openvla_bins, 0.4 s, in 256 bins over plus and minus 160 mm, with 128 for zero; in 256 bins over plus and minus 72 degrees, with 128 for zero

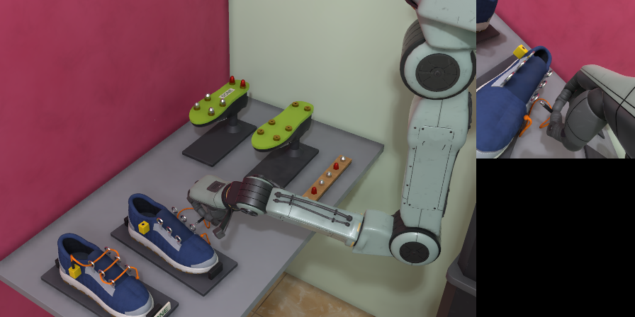R -81 144 1519, -6 55 84, -73 -59 34, 0, tips 22 47 129, 25 62 131, 8 54 76, -13 52 68. Base. Camera 1928, -1 -79 -61

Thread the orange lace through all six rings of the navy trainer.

126 130 125 129 128 128 0 128 128 128 128 128 128 128 128 128 128 128 128 128 128 128
